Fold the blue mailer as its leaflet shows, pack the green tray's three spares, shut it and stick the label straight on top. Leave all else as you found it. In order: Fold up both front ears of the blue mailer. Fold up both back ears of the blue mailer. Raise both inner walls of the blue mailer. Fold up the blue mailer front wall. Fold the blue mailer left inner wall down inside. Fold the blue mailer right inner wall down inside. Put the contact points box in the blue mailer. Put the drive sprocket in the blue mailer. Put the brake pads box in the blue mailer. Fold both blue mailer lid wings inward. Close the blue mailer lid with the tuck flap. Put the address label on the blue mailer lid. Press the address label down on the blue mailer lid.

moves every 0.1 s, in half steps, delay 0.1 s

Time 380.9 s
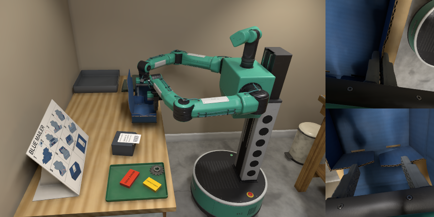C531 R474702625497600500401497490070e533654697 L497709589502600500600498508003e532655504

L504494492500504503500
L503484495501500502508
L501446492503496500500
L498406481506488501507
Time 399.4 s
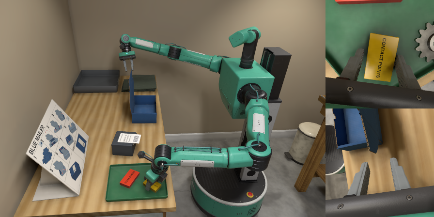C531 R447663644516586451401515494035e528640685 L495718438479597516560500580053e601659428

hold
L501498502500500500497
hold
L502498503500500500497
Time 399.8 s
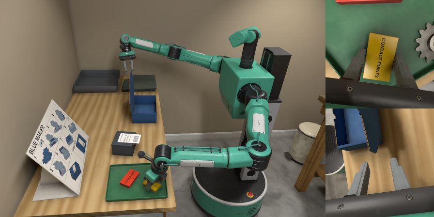C531 R447663644516586451401515494035e528640685 L495718438479597516560499580047e600659428

hold
L501496502500500500497
hold
L501496502498500501497
L503488500498500501497
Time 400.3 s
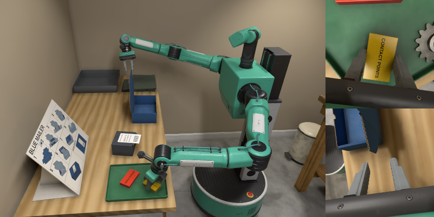C531 R447663644516586451401515494035e528640685 L495718438479597516560499580044e601659428

L503474500500500500497
L502454503500500500497
L502442503500500500497
L503456500500500500497
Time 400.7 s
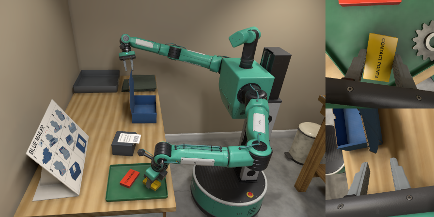C531 R447663644516586451401515494035e528640685 L495711438479597516560500580044e601657427

L503482500500500500497
L501496502500500500497
R503498500 L501498502500500500497
L501490507500498500497
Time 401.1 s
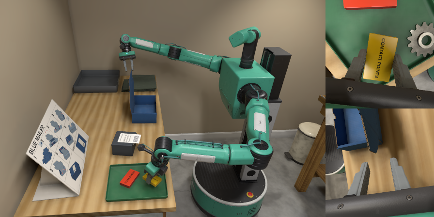C531 R447663645516586451401515494035e528640685 L495708438479597516560500580044e601657427

L498458532500492500497e487482503
L493424562500486500497e479476506
L488416584500484500497
L486432598500482500497
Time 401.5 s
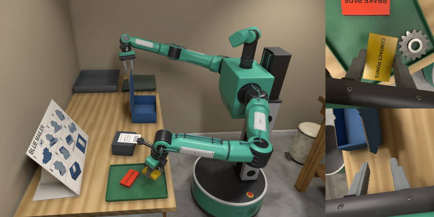C531 R447663644516586451401515494035e528640685 L494698446478597514554500584044e598653428

L483460608500482500497
L484484615500484500497
L482496619500486500497e443498525
L483498621500484500497e437494530
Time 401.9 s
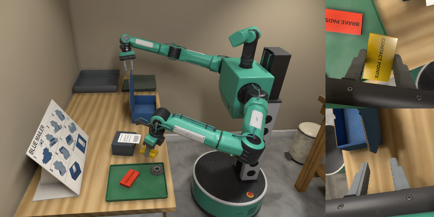C531 R447663644516586451401515494035e528640685 L490691469477597511543500590044e588652432

L483496621500484500497e433494535
L485498619500484500497e430498540
L484498618500486500497e428498547
L482498619501486502497e426500551
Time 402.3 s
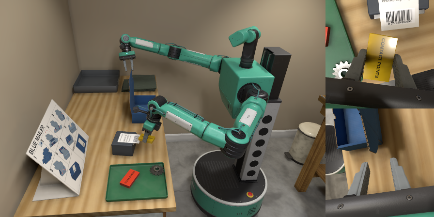C531 R447663645516586451401515494035e528640685 L486691495476597508532500595044e574651440

L482496619501484502500e425496560
L485498619502484499500e426496564
L485498619500484500497e426494571
L484498618500484500497
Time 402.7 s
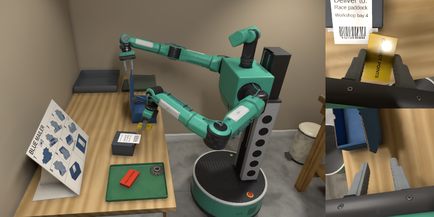C531 R447663645516586451401515494035e528640685 L481691520475597505521500598044e558649453

L484498618500484500497
L484498618501486502497
L482502616501488502500e439494594
L482506616500488500500
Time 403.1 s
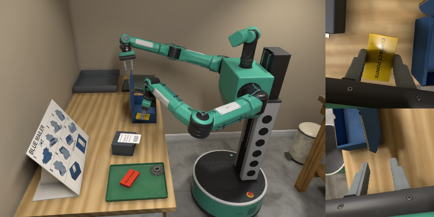C531 R447663645516586451401515494035e528640685 L477691546474597502510500600044e544648472

L482508616500488500500
L484510618501490502500
L482510616501490502500e463502608
Re495492491 L483514613501490502500e473502614
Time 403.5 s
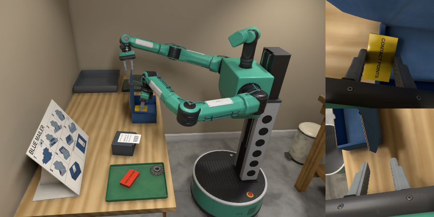C531 R447663645516586451401515494035e528640685 L473693571475597500501500600044e534648494

L484532602501490502500e477512606
L488556584501492502500
L492584547
L498600514
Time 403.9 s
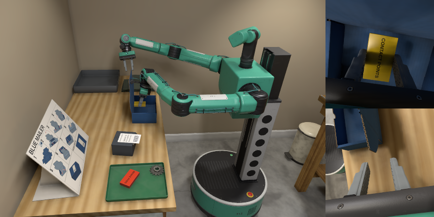C531 R447663645516586451401515494035e528639685 L469702592474597498495500600044e531654512

L502578496
L502542493
L502518496500500500500
L502514499500500500510
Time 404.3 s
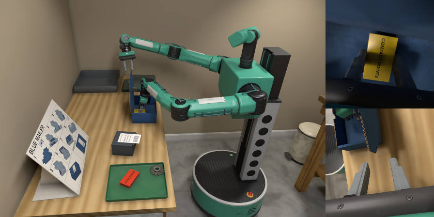C531 R447663645516586451401515494035e528639685 L469716592474597499495500600044e531660512

L502508499500500500507
hold
hold
L503492498
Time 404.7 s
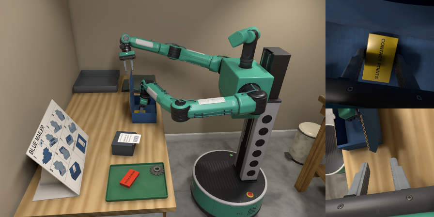C531 R447663645516586451401515494035e528639685 L469719592474597499495500600051e531661512

L502476499
L502452499e497470505
L503418500
L503392495
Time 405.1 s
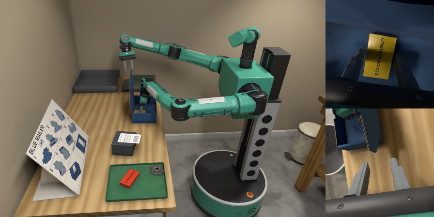C531 R447663645516586451401515494035e528639685 L469712592474597499495500600051e531655512

L509390475
L514408453500502497500
L521450420501506494500e510474433
L525484393499508493503
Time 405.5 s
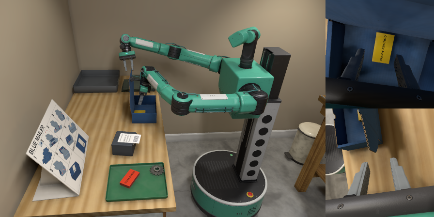C531 R447663645516586451401515494035e528639685 L471691586475597499496500600051e532647503

L529502380499508493500
L529506380499508493500
L529504382499508493500
L529504382498508491500e543508407
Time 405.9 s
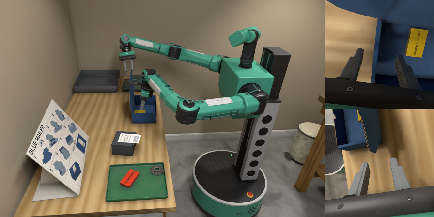C531 R447663645516586451401515494035e528639685 L476692561480598500502500600054e540649480

L529504380498506491500e549500410
L529504382498506494503
L529504382498508494500
L528502381499508493500
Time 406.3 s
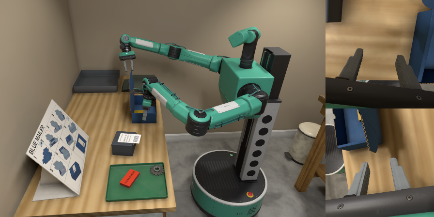C531 R447663645516586451401515494035e528639685 L482693536485599500507501600057e551650461

L529504382499508493500
L529504382499508493500e558502438
L529504382498508491500e559502443
L529504382498506491500e560502450
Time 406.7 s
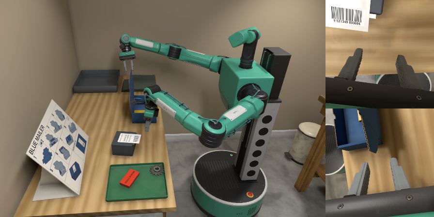C531 R447663645516586451401515494035e528639685 L488694510490599501514500599057e565651447

L529514385499506493500e559506453
L527522386498508494503
L527528386498508494500
L526532388498506494500
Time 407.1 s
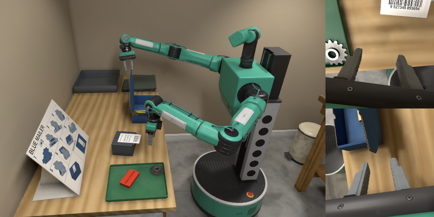C531 R447663645516586451401515494035e528639685 L494698486495600501519500598060e579653437

L527536389499506493500
L526534398499506493500
L517520435499504496500
L508504478e508498497
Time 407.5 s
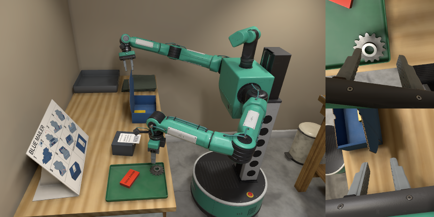C531 R447663644516586451401515494035e528639685 L500705463500600501523499597060e589655432

L501498502e494492502
L501496504498500501500
hold
hold
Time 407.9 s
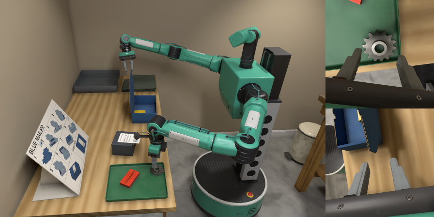C531 R447663645516586451401515494035e528639685 L500705462500600500524500597060e589654432

hold
L501498502
L501510502500500500493
L502528499
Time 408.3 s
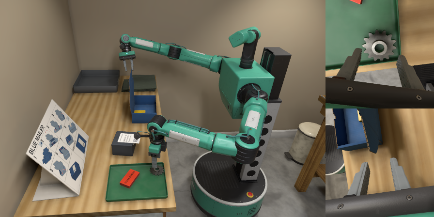C531 R447663644516586451401515494035e528639685 L500705462500600500524500597060e589654432

L502542499500500500493
L502546499500500500493
L503540500
L501528502500500500497
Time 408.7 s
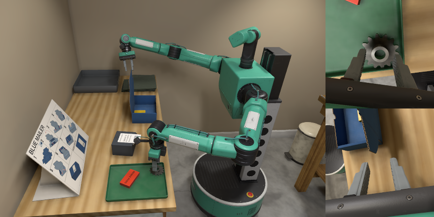C531 R447663644516586451401515494035e528639685 L500713462500600500524500597046e589656432

L501514502500500500493
L501506502498500501493
L503500500498500501493
L503498500500500500493
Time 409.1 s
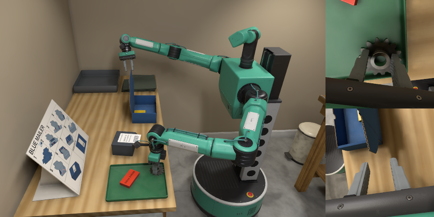C531 R447663645516586451401515494035e528639685 L500718462500600500524500597033e589658432

L503498500500500500493
hold
L501494502
L501484502
L501464502
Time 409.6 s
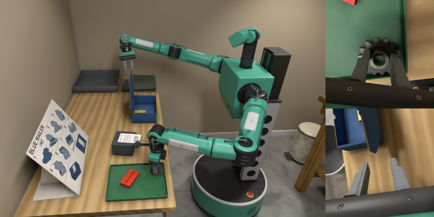C531 R447663645516586451401515494035e528639685 L500718462500600500524500597032e589658432

L501442502
L503444500
L503468500
hold
